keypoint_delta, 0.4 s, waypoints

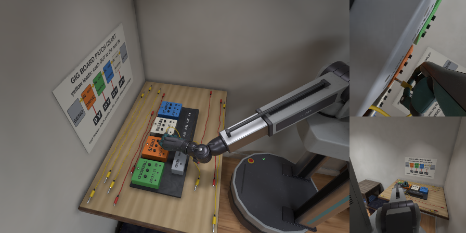R -53 794 627, -29 22 93, -95 3 -30, 0, tips 18 37 104, 19 59 104, 7 32 69, -8 28 64, -17 31 57. Base. Camera 902, -1 72 69, 100 1 0

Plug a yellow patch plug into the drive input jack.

R501504500504499501495499498t500511493i502489493m500500500r500500498l501500501
